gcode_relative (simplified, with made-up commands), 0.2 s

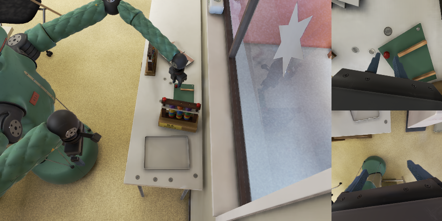R 470 -403 385, 0 0 -100, 0 -100 0, 110. L 916 118 41, 0 0 -100, 59 -81 0, 36. Base. Camera 731 -736 1221, 7 49 -87, 99 -10 3

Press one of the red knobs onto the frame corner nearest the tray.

T2 G91 G1 X-0.1 Y0.0 Z0.0 A0.2 B-0.4 C0.0 S29.3
